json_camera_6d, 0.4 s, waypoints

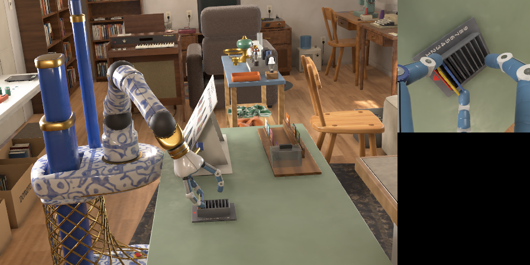R 23 183 1507, 49 82 29, 45 4 -89, 66, tips 0 -41 147, 35 20 146, -35 21 147. Base. Camera 721, -6 -94 -32
{"arm": {"position": [0.023, 0.183, 1.507], "rotation": [0.744, -0.571, 0.346, 0.449, 0.045, -0.892], "gripper": 0.066, "thumb": [0.000, -0.041, 0.147], "index": [0.035, 0.020, 0.146], "middle": [-0.035, 0.021, 0.147]}, "base": [0.000, 0.000, 0.000]}

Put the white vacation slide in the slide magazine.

{"arm": {"position": [0.035, 0.146, 1.515], "rotation": [0.745, -0.571, 0.346, 0.449, 0.045, -0.892], "gripper": 0.067, "thumb": [0.000, -0.041, 0.147], "index": [0.035, 0.020, 0.146], "middle": [-0.035, 0.021, 0.147]}, "base": [0.000, 0.000, 0.000]}
